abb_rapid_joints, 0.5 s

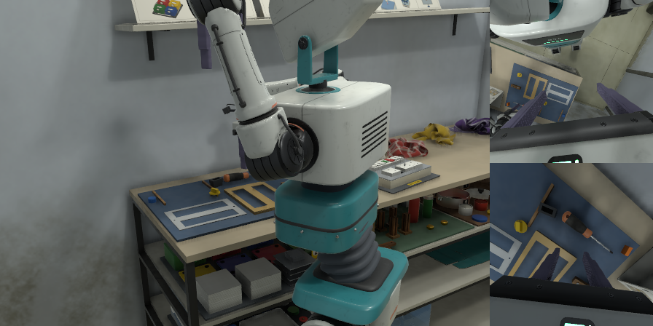R joints 99 55 -107 75 -82 82 20, 527 -410 93, -1 0 -100, -3 -100 0, 59. L joints 162 9 -113 70 -21 109 -121, 302 36 518, 0 0 -100, 0 100 0, 128. Torso joints 393. Base. Camera -382 995 634, 53 -79 -31, -84 -54 -4
T_ROB_R: MoveAbsJ [98.8,55.2,-107.1,74.7,-82.2,82.5,20.2], vmax, fine, tool0;
T_ROB_R: g_MoveTo 58.9;
T_ROB_L: MoveAbsJ [162.2,8.6,-112.9,70.2,-21.0,109.3,-121.4], vmax, fine, tool0;
T_ROB_L: g_MoveTo 128.0;
Set_torso [392.7];
Set_base [0.0,0.0,0.0];

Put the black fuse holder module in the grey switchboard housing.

T_ROB_R: MoveAbsJ [92.8,30.9,-104.3,44.0,-79.0,82.9,27.0], vmax, fine, tool0;
T_ROB_L: MoveAbsJ [162.2,8.5,-112.9,70.1,-21.0,109.3,-121.4], vmax, fine, tool0;
